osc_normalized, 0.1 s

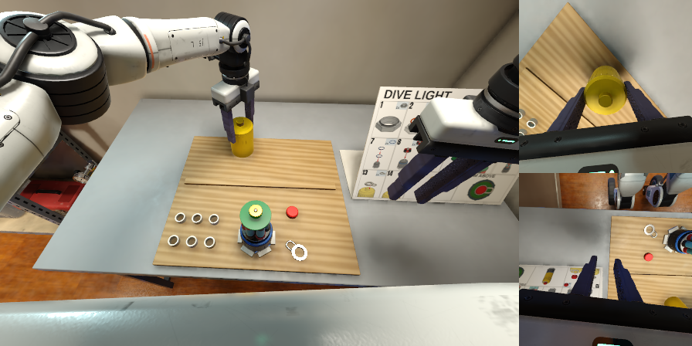R 301 -264 1025, 0 0 -100, 19 98 0, 34. L 602 38 899, 0 0 -100, 78 -63 0, 75. Base. Head -2 55. Camera 142 -3 1324, 57 -2 -82, -4 -100 0

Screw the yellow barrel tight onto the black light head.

[0.000, 0.000, 0.000, 0.000, 0.000, 0.000, 0.47, 0.002, -0.001, 0.050, 0.000, 0.000, 0.000, 0.04, 0.000, 0.000, 0.000, 0.000, 0.000]
